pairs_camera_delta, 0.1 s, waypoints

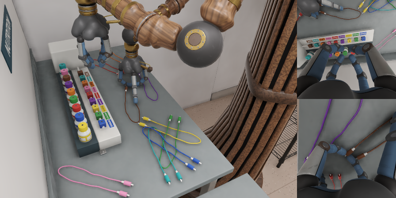R -80 -68 1199, -1 78 63, -99 8 -11, 10, tips 0 -14 163, 146 0 157, 0 15 163, -146 0 157. L -198 -142 856, -1 78 63, 88 31 -36, 28, tips 0 24 179, 23 0 179, 0 -24 179, -24 0 179. Base. Camera 1562, 1 -78 -63

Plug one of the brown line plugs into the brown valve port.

R: position x=+0 y=+2 z=+2 rotation rx=-0.1 ry=+0.3 rz=-0.2 grip=-10 thumb thumb_x=+0 thumb_y=+16 thumb_z=-15 index index_x=-7 index_y=+0 index_z=+6 middle middle_x=+0 middle_y=-25 middle_z=-23 ring ring_x=+7 ring_y=+0 ring_z=+6 | L: position x=+0 y=+0 z=+0 grip=-1 index index_x=+1 index_y=+0 index_z=+0 middle middle_x=+0 middle_y=+0 middle_z=+0 ring ring_x=+0 ring_y=+0 ring_z=+0 | base forward=+0 left=+0 turn_left=+0.0
